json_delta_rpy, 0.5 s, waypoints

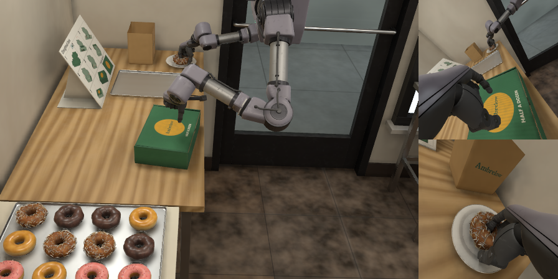R 343 -489 860, 0 0 -100, 67 -75 0, 18, tips 15 24 124, 23 71 125, 5 43 71, -11 41 63, -27 38 58. L 359 261 1003, 3 -17 -98, -17 97 -17, 30, tips 15 -16 125, 23 -77 126, 5 -43 74, -11 -40 66, -27 -38 59. Base. Camera 325 1749 1922, -5 -82 -57, -100 2 5

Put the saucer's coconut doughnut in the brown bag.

{"right": {"position": {"x": 0.1, "y": -0.1, "z": 0.1}, "grip": 0.11, "thumb": {"thumb_x": 0.0, "thumb_y": 4.5, "thumb_z": -0.1}, "index": {"index_x": -0.2, "index_y": -5.0, "index_z": -0.1}, "middle": {"middle_x": 0.0, "middle_y": 0.0, "middle_z": 3.0}, "ring": {"ring_x": 0.0, "ring_y": -1.0, "ring_z": 3.1}, "little": {"little_x": 0.0, "little_y": 0.0, "little_z": 1.9}}, "left": {"position": {"x": 0.1, "y": 0.2, "z": 0.2}, "thumb": {"thumb_x": -0.1, "thumb_y": 0.0, "thumb_z": 0.0}, "index": {"index_x": 0.1, "index_y": -0.2, "index_z": 0.0}, "middle": {"middle_x": 0.0, "middle_y": 0.0, "middle_z": -0.7}, "ring": {"ring_x": -0.1, "ring_y": 0.0, "ring_z": -0.6}, "little": {"little_x": -0.1, "little_y": 0.7, "little_z": -0.7}}}
